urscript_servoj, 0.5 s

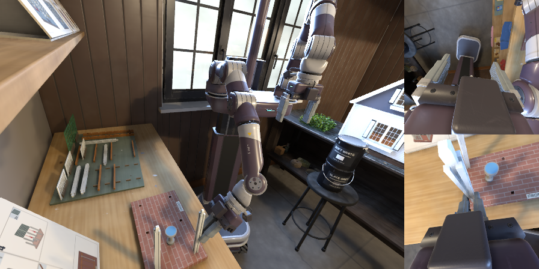R joints -3 81 28 27 -64 50 121, 618 -318 931, 23 -68 -70, -95 -32 0, 13. L joints -28 22 4 100 0 54 28, 414 1 1243, 0 0 -100, 0 -100 0, 94. Torso joints 899. Base. Camera 949 -423 1448, -87 17 -46, 14 98 11
servoj([-0.0452, 1.4120, 0.4952, 0.4792, -1.1171, 0.8719, 2.1090]) # right
rq_move(220) # right
servoj([-0.4893, 0.3767, 0.0749, 1.7408, -0.0008, 0.9495, 0.4898]) # left
rq_move(0) # left
set_torso([0.899])
set_base([0.000, 0.000, 0.0000])

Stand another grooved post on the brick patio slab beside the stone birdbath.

servoj([-0.0424, 1.4095, 0.4967, 0.4819, -1.1143, 0.8666, 2.1062]) # right
rq_move(185) # right
servoj([-0.4900, 0.3747, 0.0750, 1.7427, -0.0010, 0.9493, 0.4905]) # left
